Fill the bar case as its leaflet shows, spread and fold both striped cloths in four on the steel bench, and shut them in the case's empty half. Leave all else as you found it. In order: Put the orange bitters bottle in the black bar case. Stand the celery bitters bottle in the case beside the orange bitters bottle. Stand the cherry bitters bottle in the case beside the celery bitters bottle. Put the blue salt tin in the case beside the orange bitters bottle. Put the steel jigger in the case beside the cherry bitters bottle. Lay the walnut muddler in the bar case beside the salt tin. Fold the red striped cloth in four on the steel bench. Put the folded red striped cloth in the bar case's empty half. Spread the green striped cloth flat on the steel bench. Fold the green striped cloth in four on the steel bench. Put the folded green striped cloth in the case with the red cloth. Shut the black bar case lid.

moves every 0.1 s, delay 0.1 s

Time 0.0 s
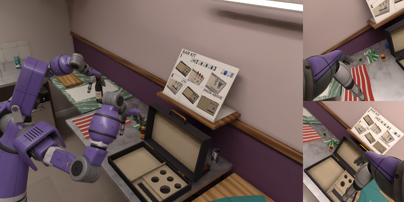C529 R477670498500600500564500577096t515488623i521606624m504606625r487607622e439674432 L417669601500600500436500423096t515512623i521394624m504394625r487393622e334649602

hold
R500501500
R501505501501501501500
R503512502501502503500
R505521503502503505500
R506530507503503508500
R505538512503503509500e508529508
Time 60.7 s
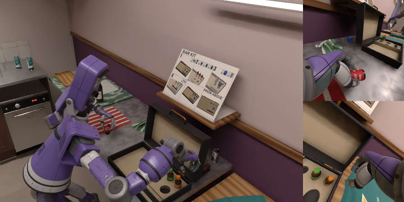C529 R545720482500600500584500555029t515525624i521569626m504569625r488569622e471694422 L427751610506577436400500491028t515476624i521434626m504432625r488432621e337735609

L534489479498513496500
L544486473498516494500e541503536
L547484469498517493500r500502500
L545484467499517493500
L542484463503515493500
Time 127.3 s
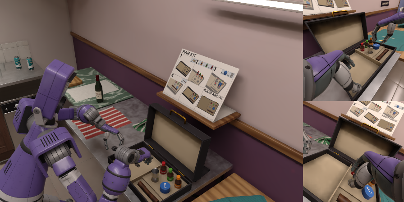C529 R488726500500596527571481568026t515526624i521568626m504567626r488567621e442744437 L448731538510591460402501478060t515491625i522416626m503416625r487415622e377718608

B503514500
B503518500
B503521501
B504524501
B505528501
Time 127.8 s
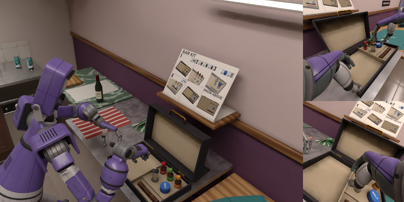C529 R484726509500596527571481568026t515526624i521568626m504567626r488567621e438744446 L443731547510591460403501478060t515491625i522416626m503416625r487415622e373718617

B505531500
B505533500
B506535501
B506537501
R500500501 B506538501
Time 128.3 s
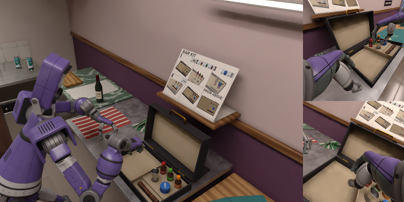C529 R476726525500596527570481568026t515526624i521568626m504567626r488567621e430744463 L435731563510591460403501477060t515491625i522416626m503416625r487415622e364718633

B506539500
B507539501
B507540501
B506540501
B506540500
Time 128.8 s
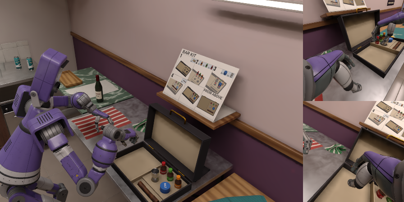C529 R467726545500596527570481569026t515526624i521568626m504567626r488567621e420744482 L425731582510591460403501477060t515491625i522416626m503416625r487415622e355718652

B506539500
B506537501
B506536501
B506534501
B506532500
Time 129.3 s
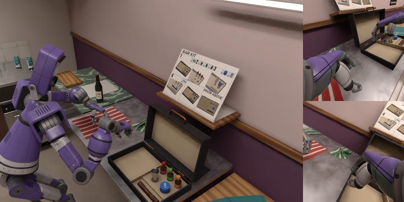C529 R457726563500596527570481569026t515526624i521568626m504567626r488567621e412744499 L416731600510591460403501477060t515491625i522416626m503416625r487415622e345718669

B505529500
B504526500
B503523501
B503520501
B503516500
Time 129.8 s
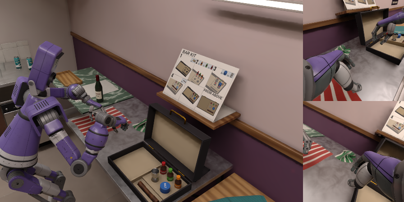C529 R451726575500596527570481569026t515526624i521568626m504567626r488567621e405744511 L410731612510591460403501477060t515491625i522416626m503416625r487415622e339718681

B502513500
B502509500
B501505500
hold
hold
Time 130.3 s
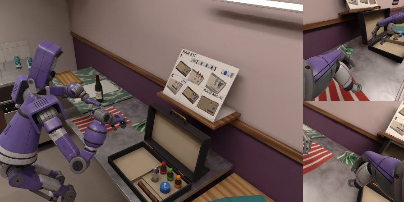C529 R449726579500596527570481569026t515526624i521568626m504567626r488567621e404744515 L408731616510591460403501477060t515491625i522416626m503416625r487415622e337718685

hold
hold
hold
R496504509499501500500t500495500i500504500m500505500r500506500 L497503510502498501500t500496499i499504499m501504500r500505500
R491508519497502500500t500490500i500510500m500511500r500511500 L493507522504496502500
R486513531495502500500t500489500i500511500m500512500r500511500 L488511536506494503500t500496500i500504500
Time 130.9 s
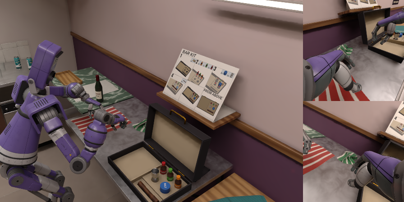C529 R448727581500597526571482568031t515524624i521570626m504569626r488570621e404744516 L407732618510592462403500475056t515489624i521418625m504418625r487418622e334718687

R482517538494503501500r500507500 L485513545507492504500t500495500i500503500
R480520542494503501500e506506526 L484515550508491504500t500499500i500501500
R480519543494503500500 L484515551509491504500t500496500i500503500m500502500
R480519544494503500500 L484516551509491505500t500501500i500499500m499500500
R481518543494504500500 L485516550509491505500i500499500e469490511
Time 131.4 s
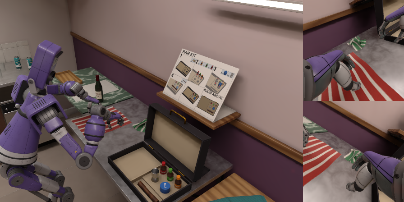C529 R439737601500599515574490566050t515514624i521579626m504580626r488580621e407746530 L399739643508597476408498461047t515484624i521422625m504421625r487420622e317715694

R481519543494504501500 L485516550509490505500m500499500
R480519542494503501500 L485515550509491504500
R480519543495503500500 L484515550509491504500
R480519542495503500500 L484515549509491504500
R484515535495503500500 L487513541508492504500
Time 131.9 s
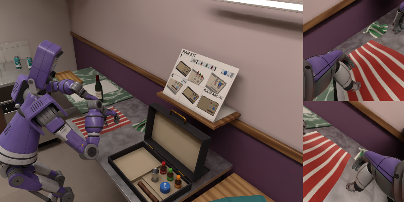C529 R428747623500600504579497562050t515514624i521579626m504580626r488580621e407748551 L391747670503600493416499446050t515485624i521420625m504420625r487420622e302712697

R488511525496502500500 L491510530506494503500
R494506513 L496504515
L498501504
L500500500
hold
